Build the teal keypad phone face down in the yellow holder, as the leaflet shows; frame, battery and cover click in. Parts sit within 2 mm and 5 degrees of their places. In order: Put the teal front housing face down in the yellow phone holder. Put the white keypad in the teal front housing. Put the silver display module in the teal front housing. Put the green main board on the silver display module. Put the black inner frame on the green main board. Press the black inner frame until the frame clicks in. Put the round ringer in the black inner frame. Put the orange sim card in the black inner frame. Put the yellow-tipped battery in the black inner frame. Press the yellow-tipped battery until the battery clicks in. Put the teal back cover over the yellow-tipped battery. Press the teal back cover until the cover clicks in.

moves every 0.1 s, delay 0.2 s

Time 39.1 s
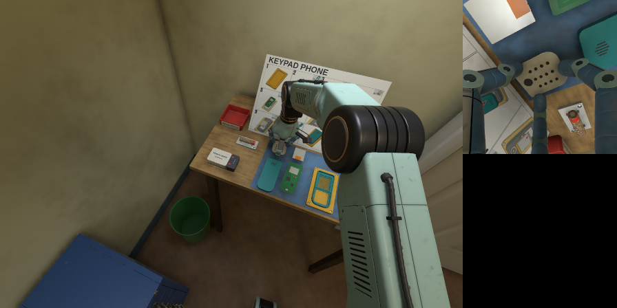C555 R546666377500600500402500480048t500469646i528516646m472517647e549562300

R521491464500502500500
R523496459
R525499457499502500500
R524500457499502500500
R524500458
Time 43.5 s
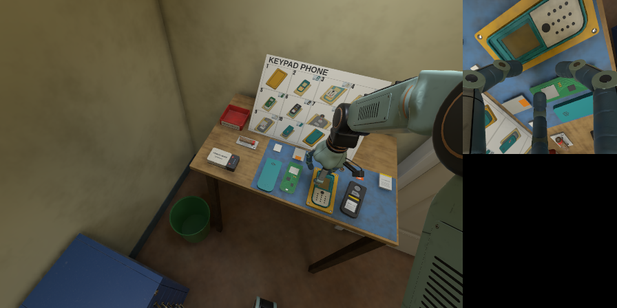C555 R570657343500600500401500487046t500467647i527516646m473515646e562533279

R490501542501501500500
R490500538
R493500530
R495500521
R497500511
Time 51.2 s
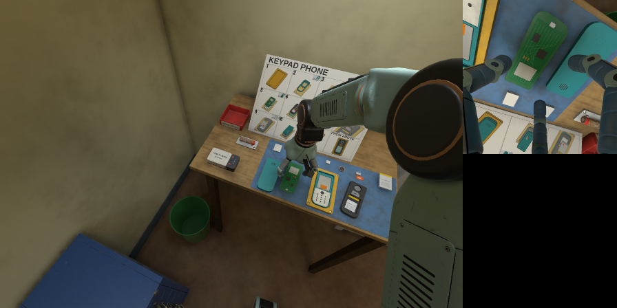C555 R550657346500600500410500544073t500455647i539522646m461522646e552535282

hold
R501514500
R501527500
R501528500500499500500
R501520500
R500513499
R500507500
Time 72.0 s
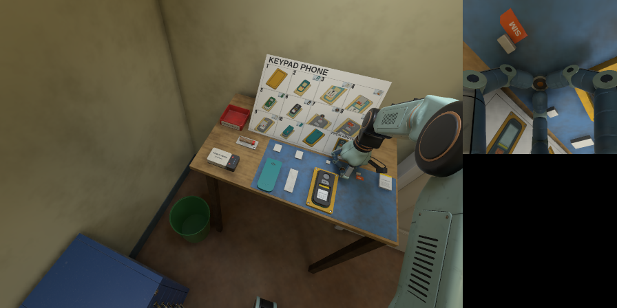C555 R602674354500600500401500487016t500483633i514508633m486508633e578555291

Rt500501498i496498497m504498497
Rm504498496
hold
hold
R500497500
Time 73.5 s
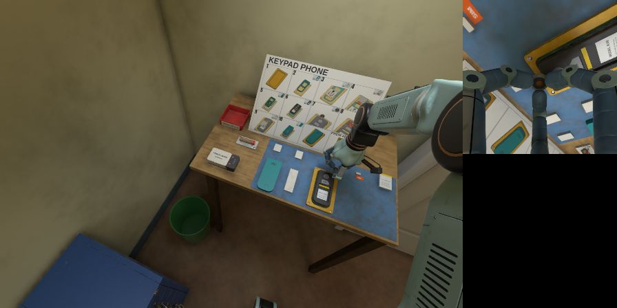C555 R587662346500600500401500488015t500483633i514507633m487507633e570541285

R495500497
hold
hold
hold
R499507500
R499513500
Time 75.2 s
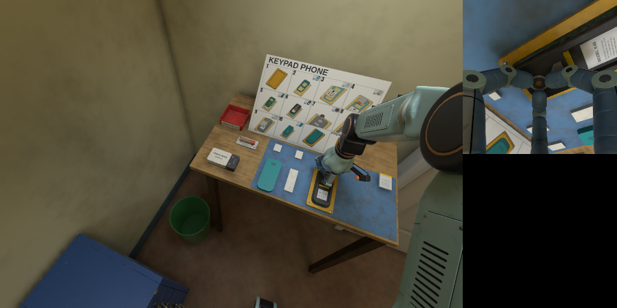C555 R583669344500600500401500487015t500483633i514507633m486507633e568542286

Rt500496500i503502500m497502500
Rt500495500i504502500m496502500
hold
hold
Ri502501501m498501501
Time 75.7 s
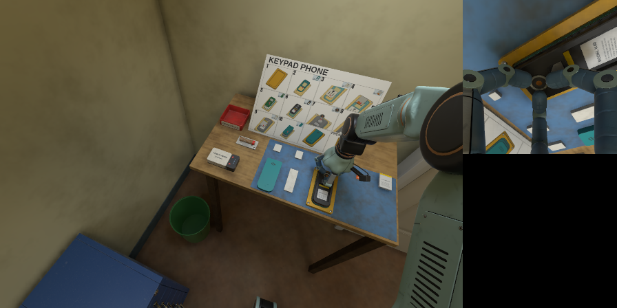C555 R583669344500600500401500487020t500480632i515508632m485508633e568543286

Ri502501501
Rm498501501
Rt500499500i502501501
Rm498501501
Ri502501501
R500500500t500495500i508505501m492505500
R500497500t500493500i511507500m488507500
R501493500i511507500m489507499
R508489500500497500500t500497500i503502499m496503500
R517488500500492500500i499500500m501500500
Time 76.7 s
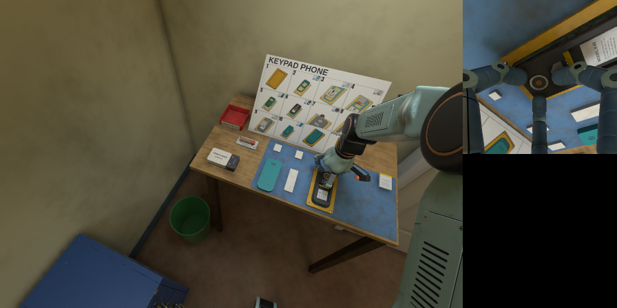C555 R583668344500600500401500487036t500474633i523513633m477513633e568542286

R527488500500488500500m503499500
R535490499500485499500i498499500
R540495499500482499500
R542499500500481500500
R542500500500482500500
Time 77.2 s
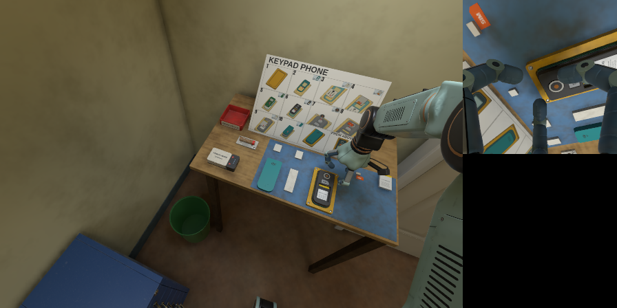C555 R594662344500600500404500471043t500471633i526515633m474515633e573541283

R538500499500483499500
R529500499500487499500
R521500500500491500500
R512500500500495500500
hold
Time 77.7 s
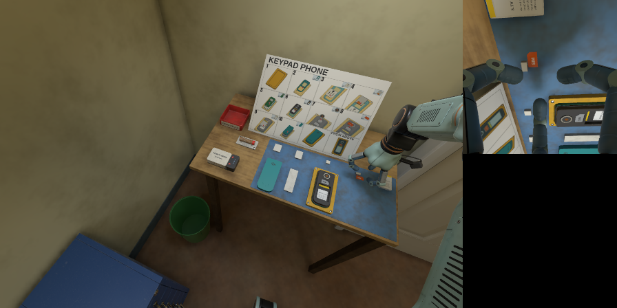C555 R614662344500600500418500442042t500471633i525515633m474515633e582545283

hold
hold
R500516501
R500531501
R500531501
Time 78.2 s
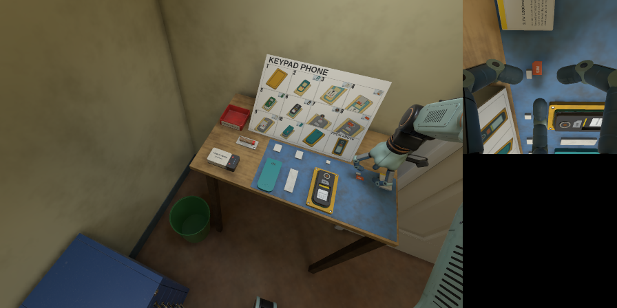C555 R617662344500600500421500439042t500471633i525515633m474515633e584546283

R500520501
R500512500
R500507500
R500504500
hold
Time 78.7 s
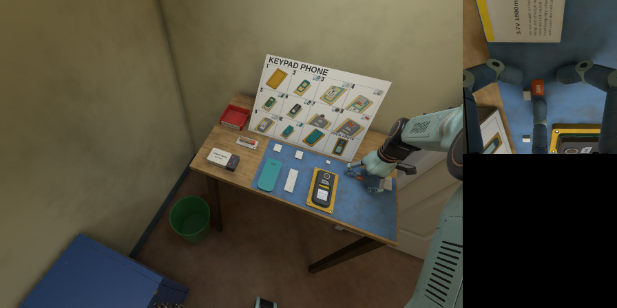C555 R617674344500600500421499439042t500471633i525515633m474515633e586554287

hold
Rt500506500i496498500m504497500
hold
hold
Rt500503501i497498501m504498501
Ri497498501m504498501
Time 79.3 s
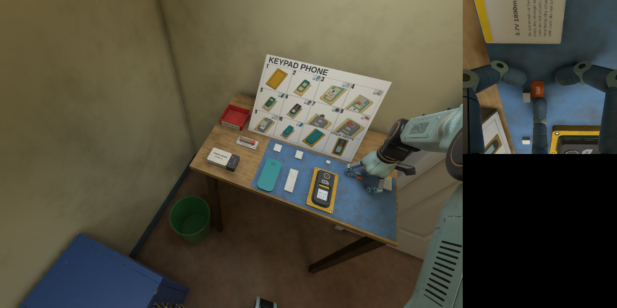C554 R617675344500600500421500439035t500475632i523513632m477513632e586554287

Ri497498501
R499503499500500500500t500503500i496498500m504497500
Rt500504500i496497500m504497500
Ri496498500m504497500
R500503500t500503500i496498500m504498500
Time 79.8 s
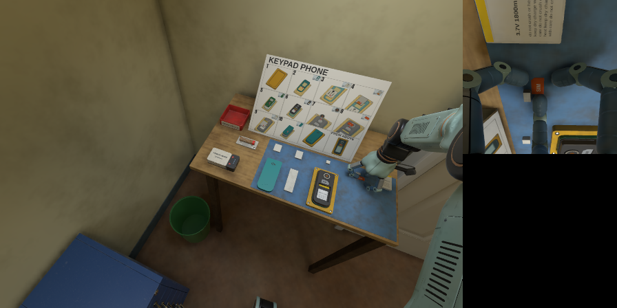C555 R617675344500600500421500439028t500478633i519511632m481511632e586554287

Rt500503500i496498500m504498500
Rt500504500m504498500
Ri496498500m504498500
Rt500504500i496498500m504498500
Rt500504500m504498500
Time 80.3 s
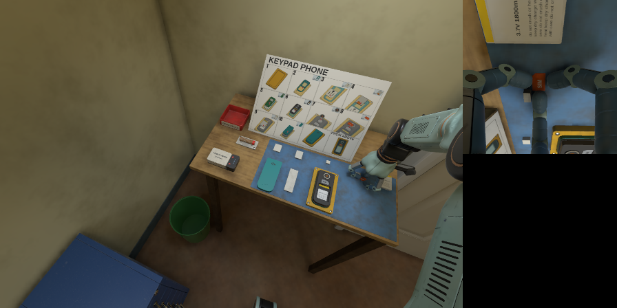C555 R617675344500600500421500439017t500482632i515509632m487508632e586554287

Rt500500499i499499499m501499499
Rt500501498i498498498m502499498
hold
hold
hold
R500498500
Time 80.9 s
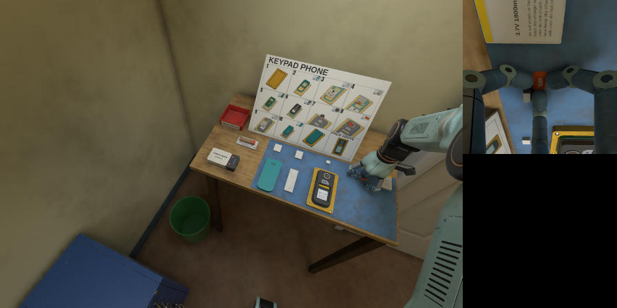C555 R617675344500600500421500439015t500483632i514508632m488507632e586554287

R500491500
R495484499
R487479497
R476479496
R466481495
R459487494
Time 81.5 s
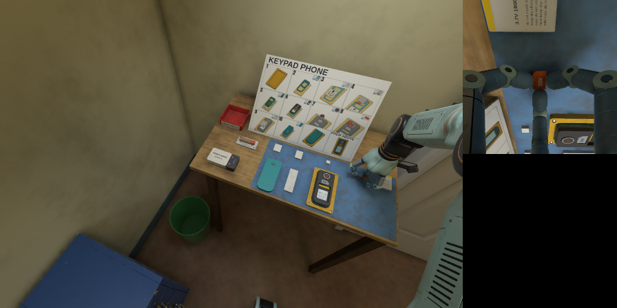C555 R615669344500600500421500439014t500483632i514508632m489507632e584549285

R455493493
R454497493
R457498494
R464499495
R472499496
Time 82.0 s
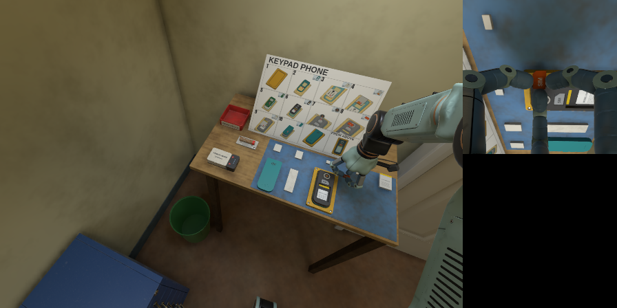C555 R593663340501600500421501439014t500483632i514508632m489507631e572539282

R482500497
hold
hold
R500500500
hold
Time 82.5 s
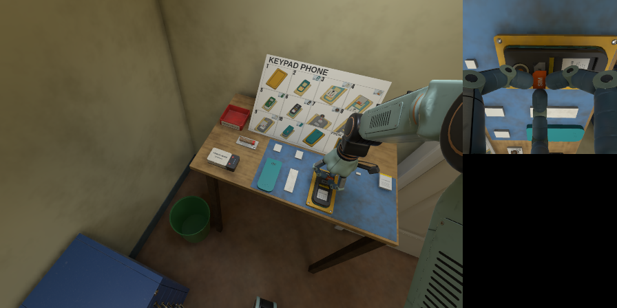C555 R580662338500600500421500439014t500483632i514508632m489506631e566535281

R499503500
R499509500m500499501
R498513501
R498513501
R499510500t500502500i497497499m502499499
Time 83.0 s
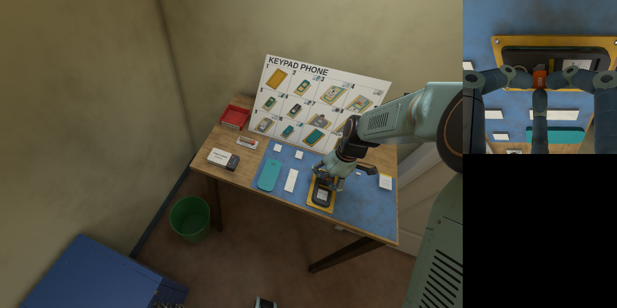C555 R580665338500600500421500439014t500483632i514508632m489506632e566536282

R500506500
R500504500
hold
hold
Rm501500499
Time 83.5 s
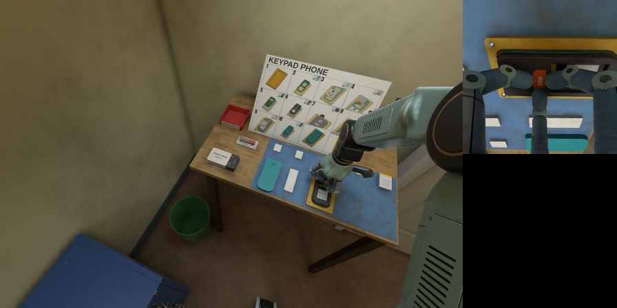C555 R579669339500600500421500439014t500483632i513508633m489506632e567539284

Rt500501500i499499499
Rt500499500i501500500m499500500
Rt500497500i502501500m498501500
Ri503502500m497502500
hold
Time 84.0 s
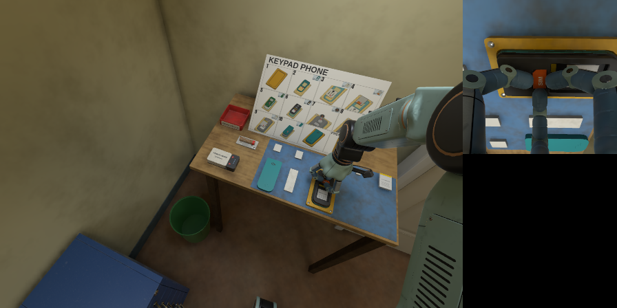C555 R579669339500600500421500439014t500483632i514508633m489506632e567539284

hold
Rt500498500
Rt500498501
hold
hold
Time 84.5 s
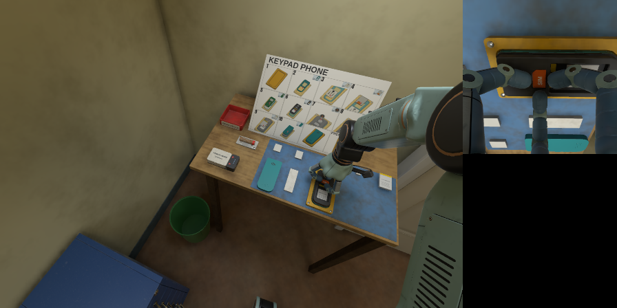C555 R579669339500600500421500439020t500480632i516510632m486508632e567539284

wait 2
Rt500499501
R500498500t500487501i510505500m488507500
R500493500t500479507i516509506m481511507
R504487500500501500500t500480507i515508506
R512483499500503500500t500493505
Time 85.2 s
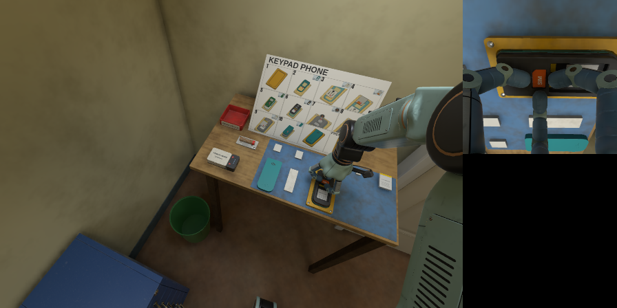C555 R579668338500600500421500439024t500477633i518511633m485509632e567539284

R522483499500506500500t500501501i504502502
R531486499500509500500
R538489500500511500500
R542495499500511500500
R545499499500512500500
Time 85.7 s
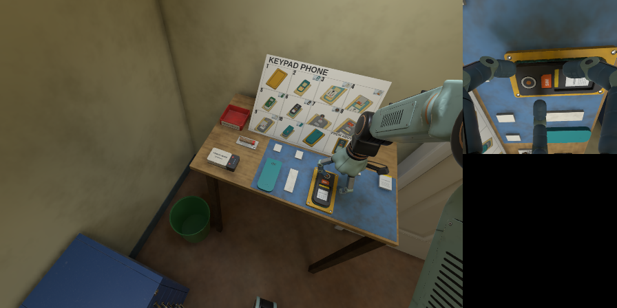C555 R588661338500600500416500446058t500463639i532519639m468519639e570536280

R546500499500513500500
R545500498500513500500
R545500498500512499500
R545501498500512499500
R543500499500512500500
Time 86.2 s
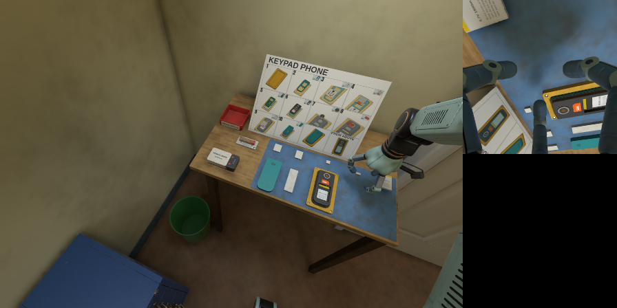C555 R612659338499600500406500467058t500463639i532519639m468519639e581540279

R536500499500510500500
R527500499500507499500
R517500500500505499500
R508500500
R502500500
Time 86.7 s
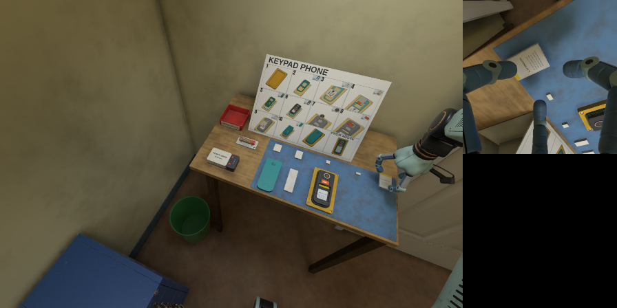C555 R632659337500600500401500485058t500463639i532519639m468519639e591546279

hold
hold
R499514501
R499527501
R499528500
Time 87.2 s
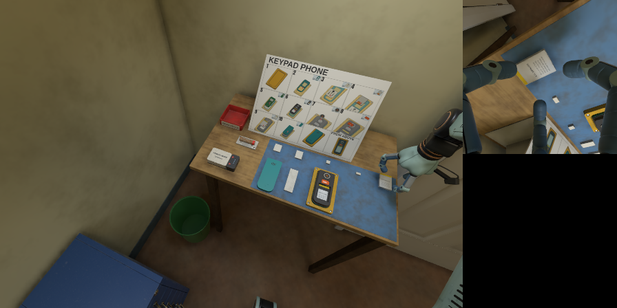C555 R634659337500600500401500487058t500463639i532519639m468519639e592547279

R500520500
R500513500
R500508500
hold
hold
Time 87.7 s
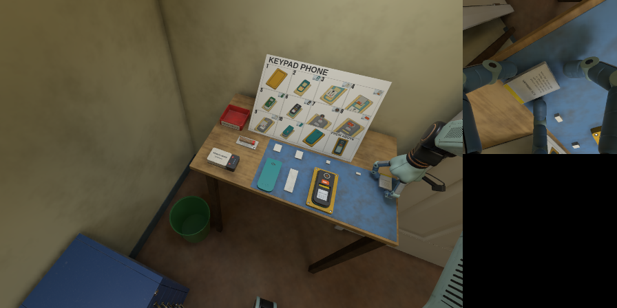C555 R634671337500600500401500487058t500463639i532519639m468519639e594554282

hold
Rt500508496i490494494m510494494
Rt500512494
Ri491495495m510494495
Rt500503499i494497498m499500500
Rt500492504i494497499m495502501
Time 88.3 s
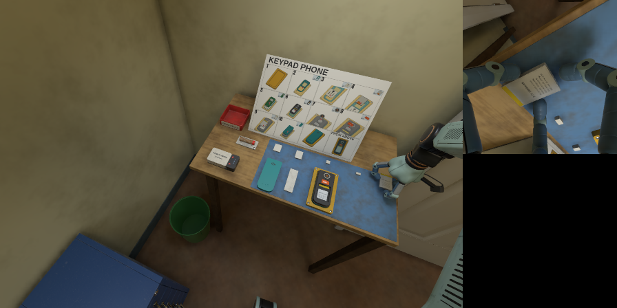C555 R634672337500600500401500487044t500469636i526515635m474515635e594554282

Rt500494503i497498498m505496496
Rt500498501i497498497m509494495
Ri498498497
Rt500505497i496498499m507496498
hold
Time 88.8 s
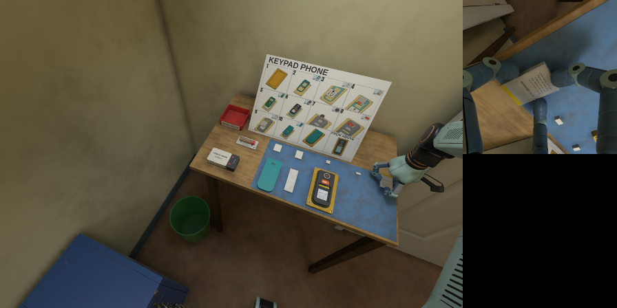C555 R634672337500600500401500487039t500466637i519511632m477514632e594554282

Rt500505497
Ri496498498
R500498500t500504498m505495497
R500492500
R495486499
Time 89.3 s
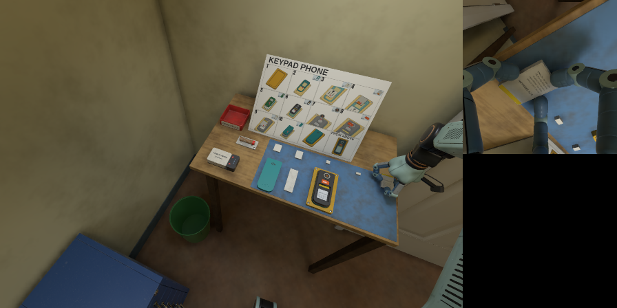C555 R634671337500600500401500487037t500466636i519511632m479514633e594554282

R487482498
R476481496
R466484493
R458489492
R455496492
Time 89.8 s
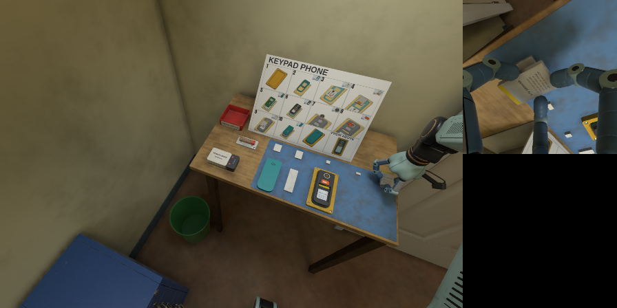C555 R628664336500600500401500487037t500466636i518511632m479514633e590547280

R452499491
R452500491
R452500491
R452500490t500503499m505494496
R454500490
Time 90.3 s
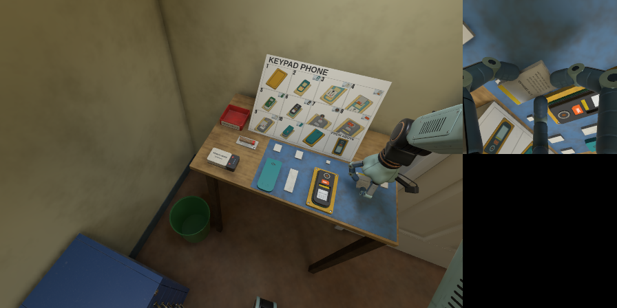C555 R604662331501600500401501487037t500466636i518511632m479514633e577536277

R456500491
R463500493
R472500495
R482500497
hold
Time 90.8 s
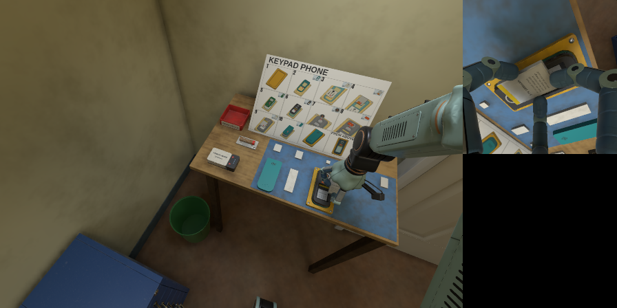C555 R580662326501600500401501487037t500465636i518510632m478513633e566530275

R499500500
R500500500500500501500
hold
hold
R497506500
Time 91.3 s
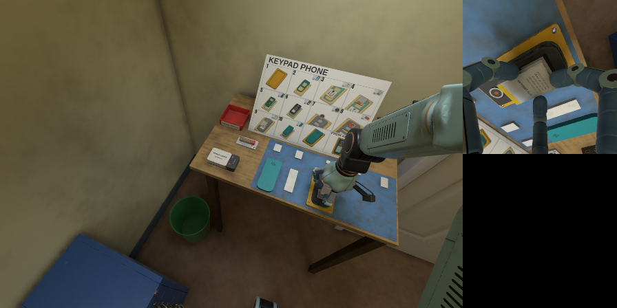C555 R575662325500600500401500487037t500465636i518510632m478513633e564529274

R495512501
R495513501500499500500
R497511500
R499508499
R500505500
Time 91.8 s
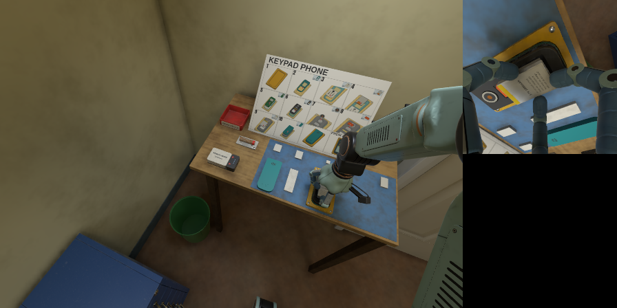C555 R574666326500600500401500487037t500465636i518510631m478513633e564531277

hold
Ri498497498
hold
hold
R500500500t500502499i499499499m503497498
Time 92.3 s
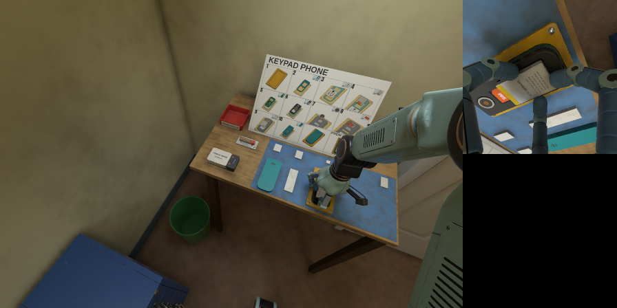C555 R574668326500600500401500486037t500465636i518510631m479513633e564532278

R500499500t500501500i500501500m500500501
R500498500t500498503i502502500m498501500
R500497500t500495505i504503500m496502500
R500496500t500491509i513507507m488507508
R501494501t500492508i514508509
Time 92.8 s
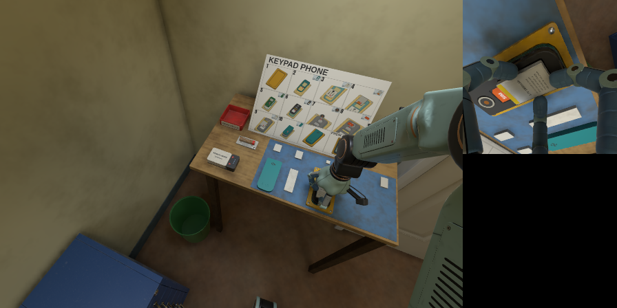C555 R574667325500600500401500486038t500464636i518510631m478513633e564532278

R505492505t500495506i511507509
R509493509t500500501i506504504
R507495507t500504497
R503498503t500504495
Rt500503496
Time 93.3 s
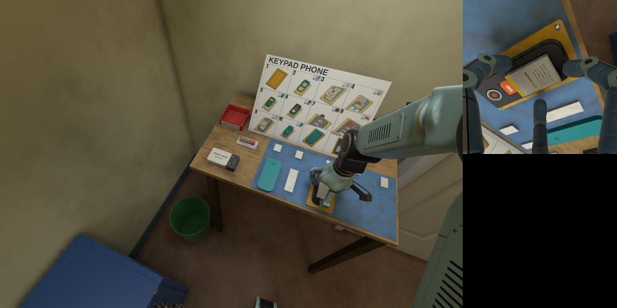C555 R576664328500600500401500487064t500456646i533519641m467520641e565531277

hold
Rt500503497i495497493m505497493
Rt500510493i490494492m510494492
Rt500511492i490494493m510494493
Rt500509494i491495497m509495497
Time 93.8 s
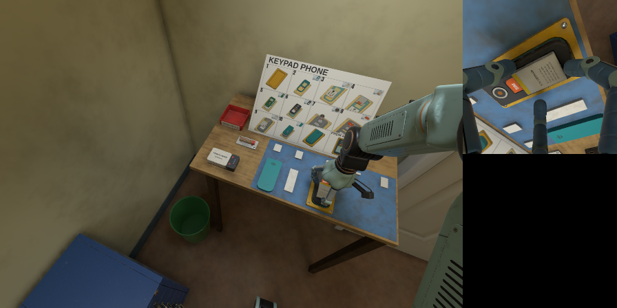C555 R576663328500600500401500486059t500461641i533519640m468519640e565531277

Rm506496499
Rt500502499i495497499m505497499
Rt500503500i496498500m504497500
Rt500505500i497498500
Rt500504499i498499499m503498499
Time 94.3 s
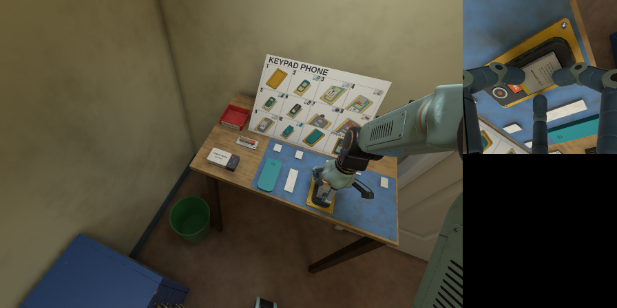C555 R576663328500600500401500486033t500473633i520512633m480512633e565531277

Rt500510495i489493493m511493492
Rt500502499i496498498m504498498
Rt500507497i489494494m510495494
R500501500t500498503i505503504m494504504
R500504500
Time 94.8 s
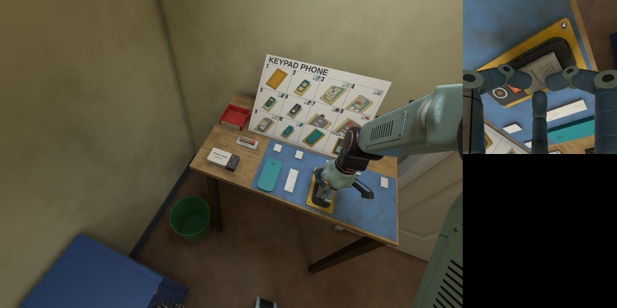C555 R576663328500600500401500486013t500482630i512507629m489506629e565531277

R501507500
R501508501
R500507500
R500507500
R500506500
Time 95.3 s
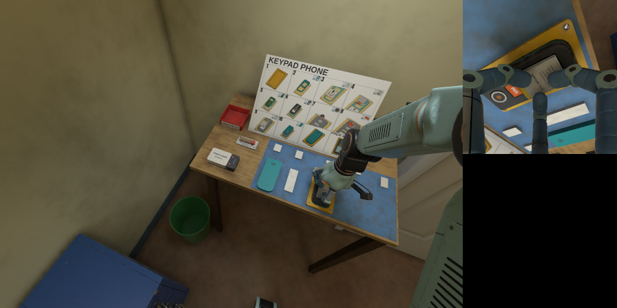C555 R577666329500600500401500486022t500480633i516509633m483510632e565533278

R500506500
R500506500i501501500
R500506500
R500506500
R500506500
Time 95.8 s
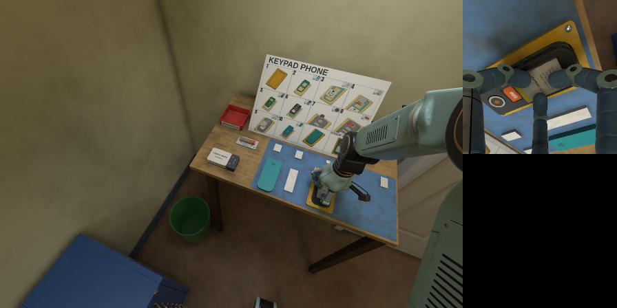C554 R577668329500600500401500486023t500481632i517510632m483510632e566534280

Rt500499501i501500502m499499502
Rm498499502
Rt500498501
R500505500
R500504500t500499502i502501502
R500500500t500499502
R500495500
